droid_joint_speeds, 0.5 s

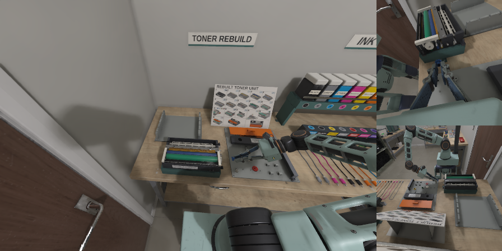R joints 85 63 56 108 -8 63 62, 373 -95 969, -1 79 -61, 100 1 -1, 11. Torso joints 421. Base. Camera 1 141 1560, 71 6 -70, 8 -100 0

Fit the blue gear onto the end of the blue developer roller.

[-0.03, 0.46, -0.02, -0.19, 0.23, 0.25, -0.14, 0.94, 0.000, 0.000, 0.000, 0.000]
